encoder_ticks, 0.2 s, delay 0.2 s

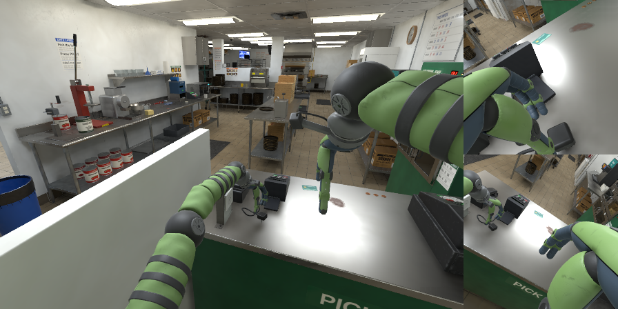R joints -51 13 -6 82 -39 72 46, 521 -11 1396, 0 0 -100, 100 0 0, 118, tips 15 -28 141, 23 110 144, 6 110 144. L joints 5 65 15 32 -12 51 -17, 902 210 1035, -4 -18 -98, -96 29 -1, 59, tips 15 -4 146, 23 -77 144, 6 -78 144. Torso joints 509. Camera 61 33 1659, 86 32 -39, 35 -94 0
1470,2200,1977,2984,1603,2869,2577,118,15,-28,141,23,110,144,6,110,144,2108,2793,2214,2410,1906,2623,1851,59,15,-4,146,23,-77,144,6,-78,144,509

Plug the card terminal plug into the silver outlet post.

1470,2200,1977,2984,1603,2869,2577,118,15,-28,141,23,110,144,6,110,144,2099,2793,2195,2476,1891,2562,1862,49,14,-7,146,23,-74,144,6,-74,144,509
